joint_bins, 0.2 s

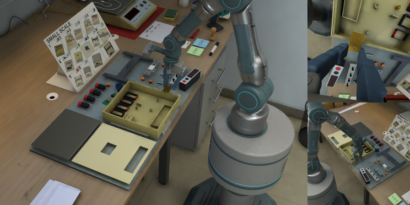R joints 8 14 132 1 28 80, 436 -56 98, 11 -1 -99, 99 2 11, 29. Torso joints 69. Base. Camera -149 1273 1259, 33 -67 -66, -89 -45 1

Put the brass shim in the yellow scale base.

106 134 117 122 132 154 0 128 128 128 128
